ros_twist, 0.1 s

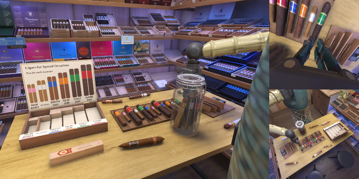R 581 -534 847, 0 0 -100, -18 -98 0, 14. Base. Camera 156 228 1189, 70 -62 -36, -66 -76 1

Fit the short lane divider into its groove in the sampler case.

twist: {linear: {x: -0.119, y: -0.177, z: -0.021}, angular: {x: -0.05, y: -0.08, z: 0.12}}
gripper: {position: 0.014}
cmd_vel: {linear: {x: 0.000, y: 0.000}, angular: {z: 0.00}}
